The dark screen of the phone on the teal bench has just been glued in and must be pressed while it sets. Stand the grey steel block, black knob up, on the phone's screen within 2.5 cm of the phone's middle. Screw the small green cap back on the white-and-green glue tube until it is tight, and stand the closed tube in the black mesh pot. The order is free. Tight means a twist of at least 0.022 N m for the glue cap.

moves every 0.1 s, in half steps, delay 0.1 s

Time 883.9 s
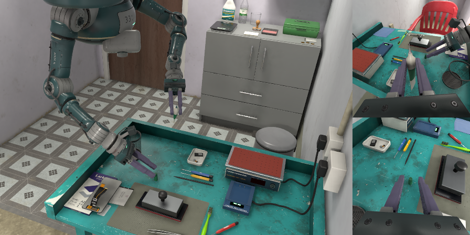C532 R490688469577563495494500400034e404625504 L507651508506547412400500493019e505596610

R513526500
R507516501
hold
hold
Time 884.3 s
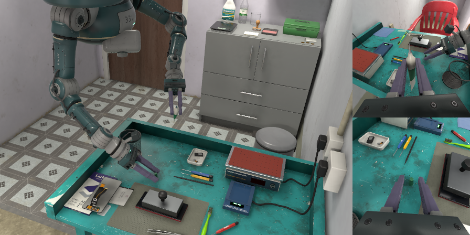C532 R492692469577563495494500400034e409626503 L507651508506547412400500493019e505596610

R500500500500502500496
hold
hold
hold
R498500499500500500496
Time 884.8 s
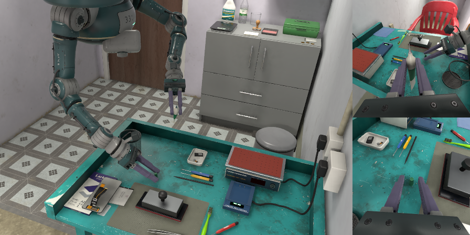C532 R492692469577563495493500400031e409626504 L507651508506547412400500493019e505596610

hold
R500500500499500502496
hold
R500500500500500500496
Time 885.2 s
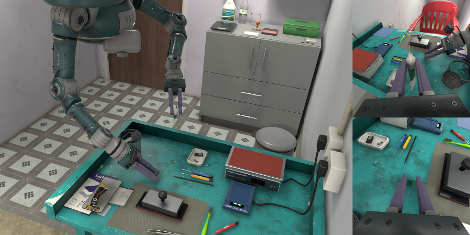C532 R492692469577563494493500400023e409626504 L507651508506547412400500493019e505596610

R500500500
R500500500500500500496
hold
R500500500500500500496
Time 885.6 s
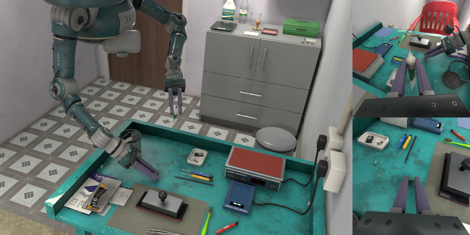C532 R492692469577563494493500400015e409626504 L507651508506547412400500493019e505596610

hold
R500500500500500500497
hold
R500500500500500500497
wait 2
R500482500503494500500
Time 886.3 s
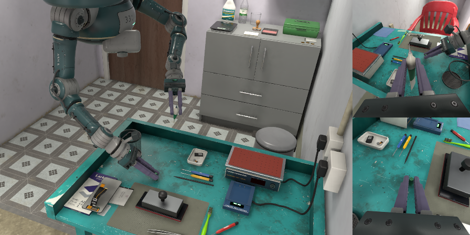C532 R492692469577563494493500400012e409626504 L507651508506547412400500493019e505596610

R500458503507490498500
R504432508509482495500
R509414518512476495500
R514404530516470493500
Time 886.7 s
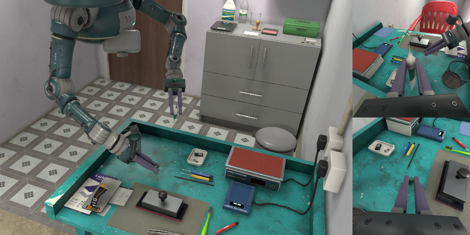C532 R492683471578562504502505400012e406625501 L507651508506547412400500493019e505596610

R518404538519468493500
R519408542519466493500
R520410545519466493500
R521414546519466493500
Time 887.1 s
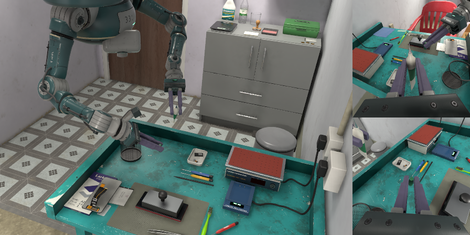C532 R496664478577557529524516404012e404621493 L507651508506547412400500493019e505596610

R521416546519466493500
R520420545519466493500
R518426547519466493500
R518430547520466491500
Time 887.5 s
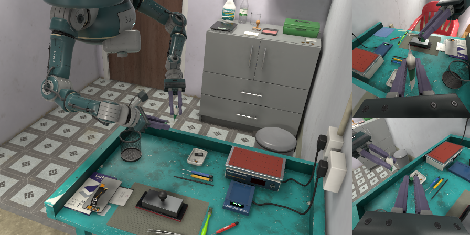C532 R500647487570548553546526415012e410618486 L507651508506547412400500493019e505596610

R520434548519466493500
R525442552518468494500
R529454553517472496500
R530474548512480495500
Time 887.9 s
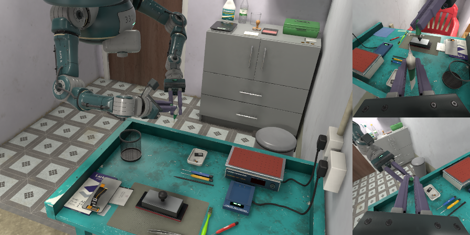C532 R505633499556536575567535434012e424615482 L507651508506547412400500493019e505596610

R526492537508488496500
R515500523
hold
hold
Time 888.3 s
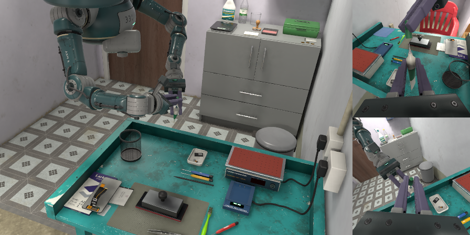C532 R508632504552532579571536439012e429615484 L507651508506547412400500493019e505596610

hold
hold
R502508501499500502500
R500516503
R499520507499500502500
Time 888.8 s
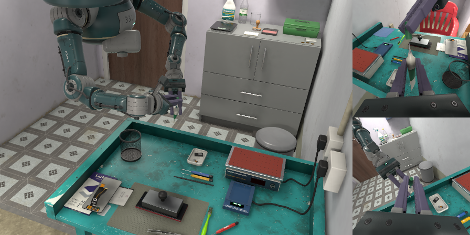C532 R508633504552533579571536439012e429615484 L507651508506547412400500493019e505596610

R499522510
R498522512
R499520510
R498516509
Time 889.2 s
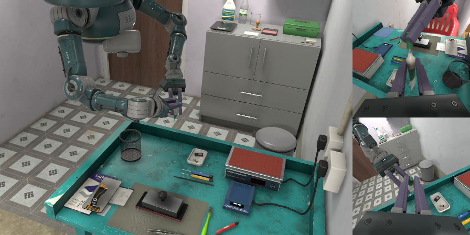C532 R508638506552533579570536439012e429616485 L507651508506547412400500493019e505596610

R501512506
R501510506
R499508504
hold
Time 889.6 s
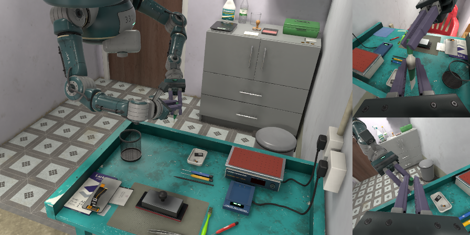C532 R508640508552533579570536439012e428617486 L507651508506547412400500493019e505596610

R500502500
R500500500499500502497
hold
hold
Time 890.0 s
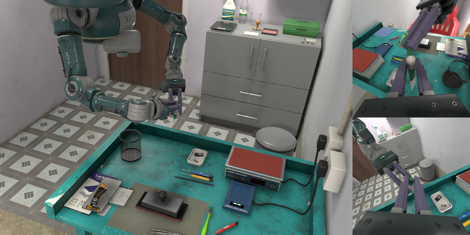C532 R508640508552534579570536438012e428617487 L507651508506547412400500493019e505596610

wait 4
R500502500500498500515
hold
hold
R500500500500500500500
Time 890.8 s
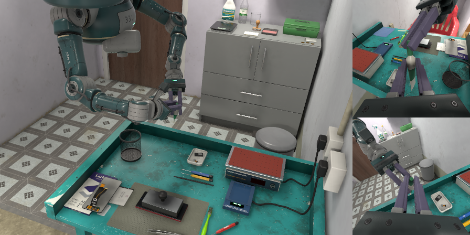C532 R508640508551534579570536439014e428617487 L507651508506547412400500493019e505596610

hold
hold
R500500500493498505500
R498500499483492514500
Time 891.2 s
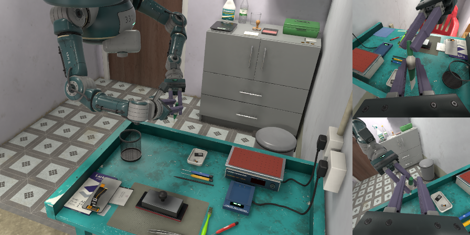C532 R508640508551534579570536439027e428617487 L507651508506547412400500493019e505596610

R498500499475488521500
R498502499472486524500
R498502499472486524500
R497502497471484525500
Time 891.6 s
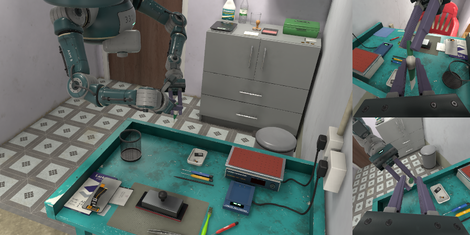C532 R508641508538554575570536439027e432613483 L507651508506547412400500493019e505596610

R497502497471486525500
R498502499471486525500
R498502499472486524500
R498500499472486524500
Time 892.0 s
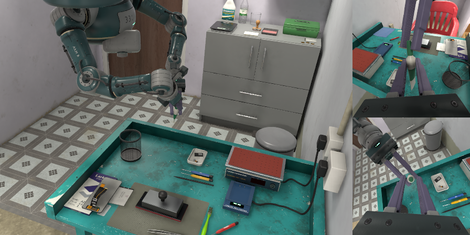C532 R507641507520573565570536439027e441607481 L507651508506547412400500493019e505596610

R498500499472468508500
R498500499475436479500
R498500499482410459500
R498500499486400452500
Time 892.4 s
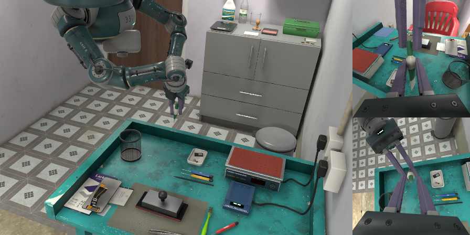C532 R507641507504584554588523458027e450601482 L507651508506547412400500493019e505596610

R500500500490400450500
R500500500493400450500
R500500500497398451500
R500500500500400450500
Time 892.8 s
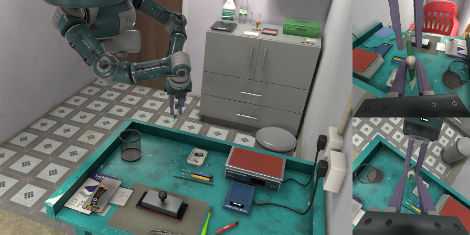C532 R507641507498587548596488525027e453598483 L507651508506547412400500493019e505596610

R500500500501400449500
R500500500502402447500
R500500500504400446500
R500500500504400446500
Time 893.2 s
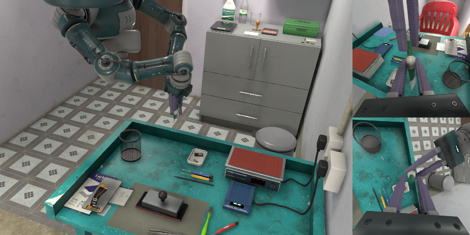C532 R507641507496588547548460578027e454596483 L507651508506547412400500493019e505596610

R500500500502402447500
R500500500504400449500
R500500500504402449500
R500500500505400447500
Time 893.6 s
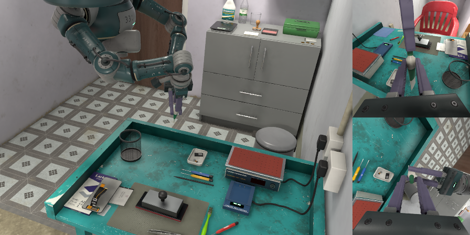C532 R507641507496588547472454584027e454595482 L507651508506547412400500493019e505596610

R500500500505400447500
R500500500505402447500
R500500500504402446500
R500500500504402446500
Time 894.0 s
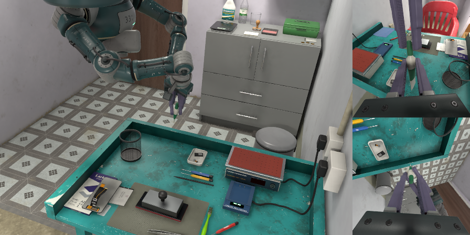C532 R507641507496588547412474541027e454595482 L507651508506547412400500493019e505596610

R500500500502400447500
R500498500504402449500
R500500500505400447500
R500500500505402447500e498492493
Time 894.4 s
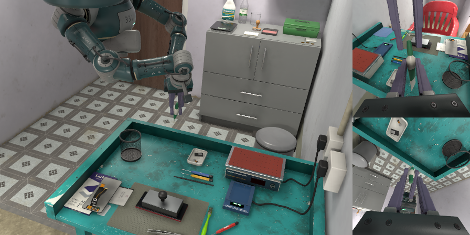C532 R507641507496588547404510474027e454594481 L507651508506547412400500493019e505596610

R500500500504400446500
R500500500504400446500
R500500500504410451500
R500500500504426461500
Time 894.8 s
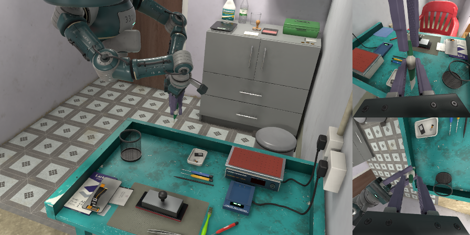C532 R507641507496588547452540422027e454593480 L507651508506547412400500493019e505596610

R501500498502448473500
R500500500502474486500
hold
R500500500500500500500
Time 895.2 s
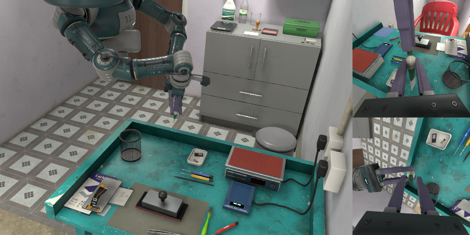C532 R507641507496588547485546413027e454593480 L507651508506547412400500493019e504596610

R500500500500500500496
hold
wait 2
R500500500500500500496
hold
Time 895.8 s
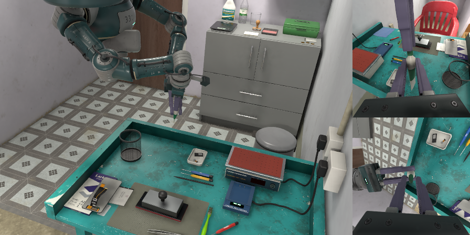C532 R507641507496588547485546413023e454593480 L507651508506547412400500493019e504596610

R500500500500500500496
hold
R500500500500500500496
hold
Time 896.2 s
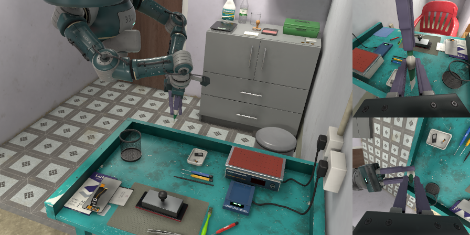C532 R507641507496588547485546413015e454593480 L507651508506547412400500493019e505596610

R501500498500500500497
hold
R500500500500500500497
hold
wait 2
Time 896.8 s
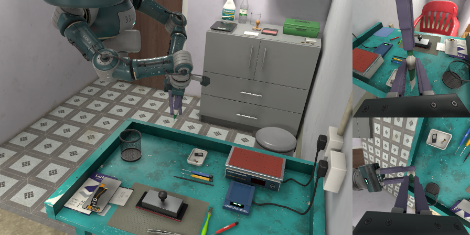C532 R507641507496588547485546413012e454593480 L507651508506547412400500493019e505596610

R500500500498522512500
R500502500497548526500
R500502500496572539500
R500502500497588547500
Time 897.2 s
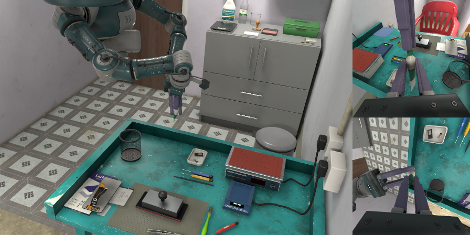C532 R507641507496588547462542418012e454593480 L507651508506547412400500493019e505596610

R500502500496594551500
R500502500496596551500
R500500500495596550500
R498500499495596550500
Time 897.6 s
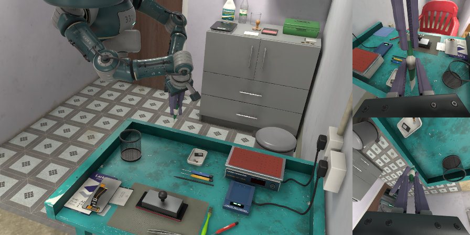C532 R507641507496588547409517461012e454594481 L507651508506547412400500493019e505596610

R500502500496596551500
R500502500496596551500e501498498
R500502500495596553500
R498500499496596551500
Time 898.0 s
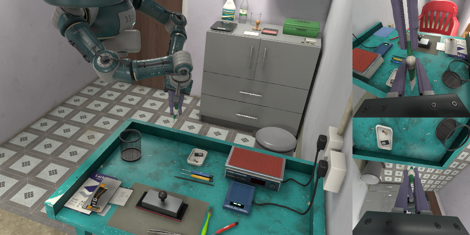C532 R507642507496588547409478535011e454594481 L507651508506547412400500493019e505596610

R500500500496596551497
R500502500496596551500
R500502500496596551500
R499500502496596551500
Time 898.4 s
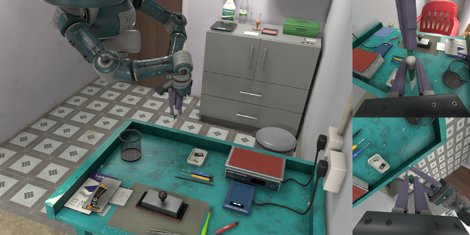C532 R507642507496588547454457578011e454595481 L507651508506547412400500493019e505596610

R499500502496596551500
R500502500496596551500
R500502500496596551500
R500502500495594550500
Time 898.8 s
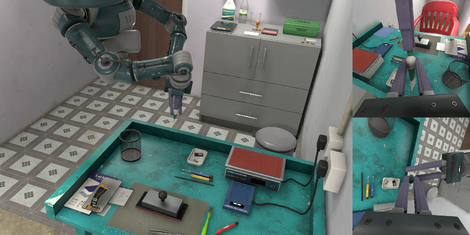C532 R507642507496588547529456585011e454596482 L507651508506547412400500493019e505596610

R500502500495580543500
R500502500497564534500
R500502500499536520500
R500500500499516507500
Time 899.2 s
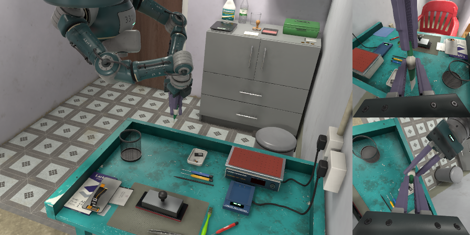C532 R507642507496588547577473558011e454596483 L507651508506547412400500493019e505596610

R500500500
hold
hold
R500502500499514507500
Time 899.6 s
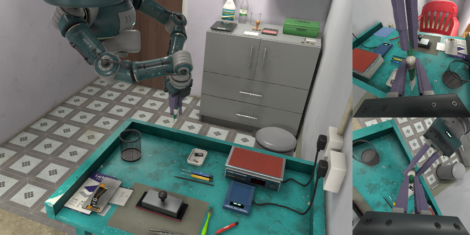C532 R507642507496588547579474555011e454597483 L507651508506547412400500493019e505596610

R500502500499530517500
R500502500498540522500
R500500500498540522500
R500502500498540522500
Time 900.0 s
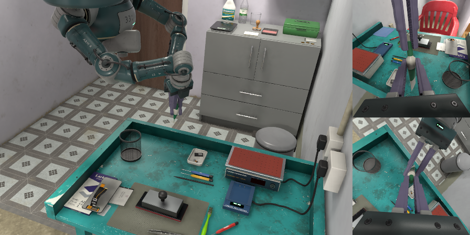C532 R507642507496588547591484538011e454597483 L507651508506547412400500493019e505596610

R500502500498540522500e497498497
R500502500499540520500
R498500499499540520500
R500502500498540522500
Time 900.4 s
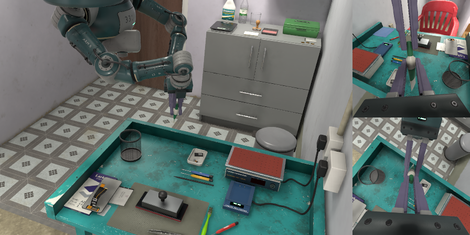C532 R507642507496588547599498510011e454597483 L507651508506547412400500493019e505596610

R500502500498538522500
R500502500498538522500
R500502500499538520500
R500502500498530514500
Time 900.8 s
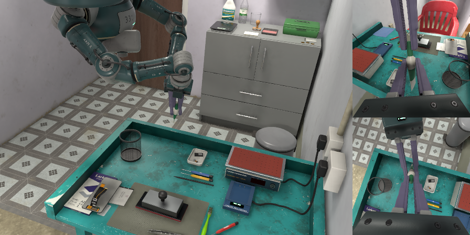C532 R507642507496588547598514483011e455597484 L507651508506547412400500493019e505596610

R500502500499520510500
R500500500499514507500
R500500500500496497500 L500500500
hold
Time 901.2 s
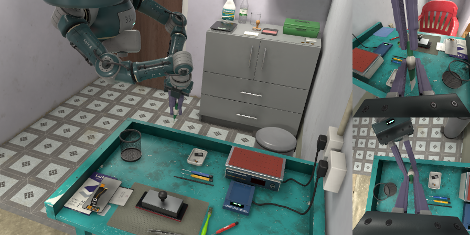C532 R507642507496588547593520470011e455598484 L507651508506547412400500493019e505596610

hold
hold
hold
R500500500501514508500
R500500500499530517500
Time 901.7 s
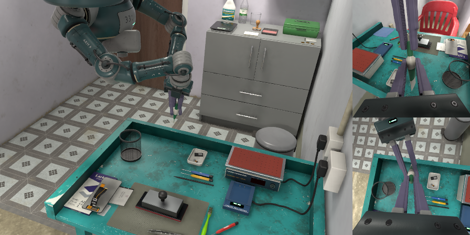C532 R507642507496588547595518473011e454598484 L507651508506547412400500493019e504596610

R500500500498540522500
R500500500499538520500e498494493
R500500500500530516500
R500500500499492494500e500504503
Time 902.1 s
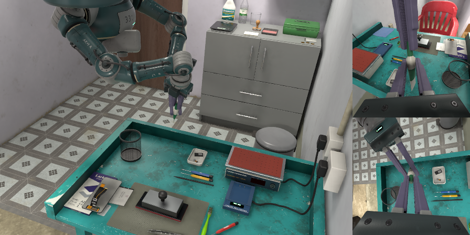C532 R507642507496588548581530451011e455597484 L507651508506547412400500493019e504596610

R500500500
hold
hold
hold
R500500500501506506500
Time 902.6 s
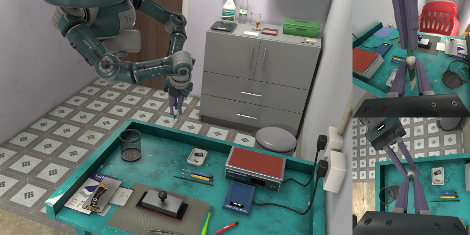C532 R507642507497588547586527456011e454598484 L507651508506547412400500493019e504596610

R500500500501514508500
R500500500499516510500e499494494
R500500500500500500500e500500500
hold
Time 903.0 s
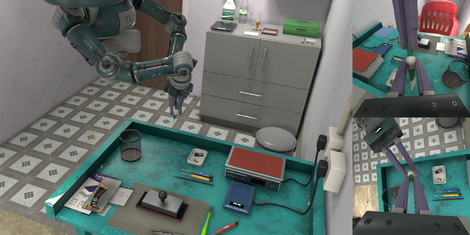C532 R507642507496588548581531450011e455597484 L507651508506547412400500493019e504596610

hold
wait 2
L500500500500500500523
hold
hold
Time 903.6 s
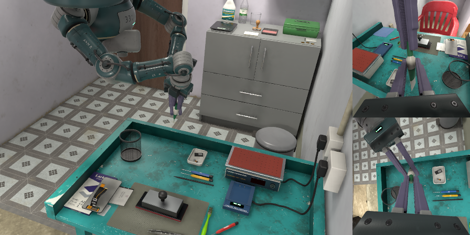C532 R507642507496588548583530452011e455598485 L507651508506547412400500493019e504596610

hold
hold
hold
hold
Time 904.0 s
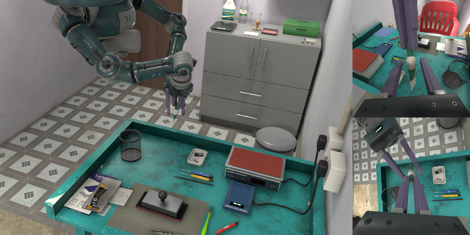C532 R507642507496588547583530452011e455598485 L507651508506547412400500493042e504596610

L498494512
L497484529
L504476555502496501500
L512470576504490501500
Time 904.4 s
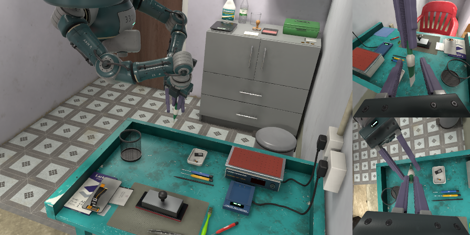C532 R507642507496588548583530452011e455598485 L506649512506547412400500493042e505595612

R488498498496500502500 L526472590506480502500
R470496496490500502500e477504478 L538480595509472502500
R445492491482500506500e458498460 L544486594510468503500
R422490487474500509500e448486446 L548486592513466503500
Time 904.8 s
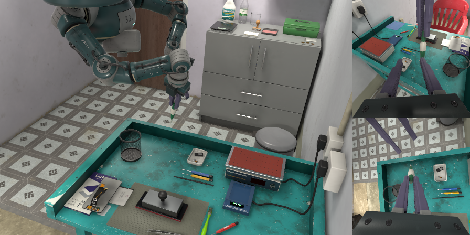C532 R503641507495590543582528451011e453598483 L512644530519552416403499478042e506587627

R406492484470500511500e444476443 L542490577510472503500
R399498483468500513500e444468445 L529492556507478501500
R398506482470502514500e449472458 L516496531504488501500
R402514483470502514500e455480470 L507498514503494500500
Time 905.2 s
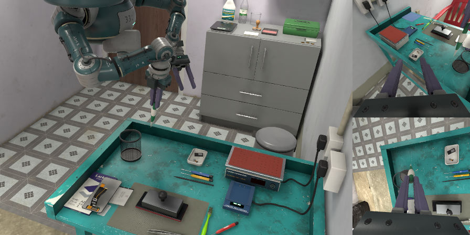C532 R482640503488597520580522444011e439593470 L519642545533557425408499460042e504581639

R422514487475500511500e468484479
R442512491482500509500e480488486
R468506494491500505500
R487502497
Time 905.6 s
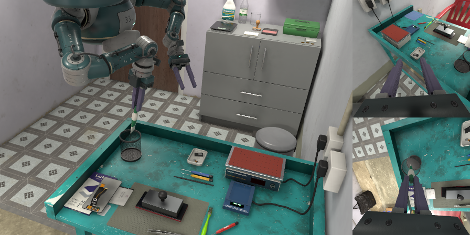C532 R470643501483598508579518441011e434591467 L520642545533557425409500459042e504581639

R498500499499500502500
hold
R500500500
hold
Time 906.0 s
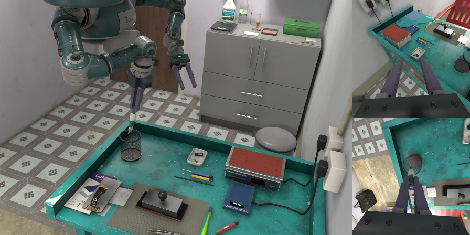C532 R469643501482598507579518441011e434591467 L520642545533557425409500459042e504581639

R500506500
R503522500
R503542500
R501560498
R503572497
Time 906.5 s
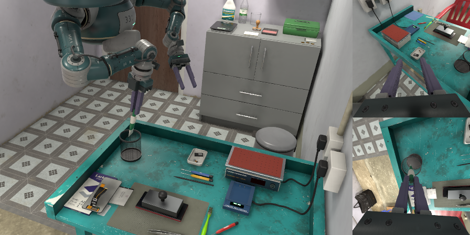C532 R470647501482598507579518441011e433592467 L520642545533557425409500459042e504581639

R504578498
R504576498
R504564498
R501548498
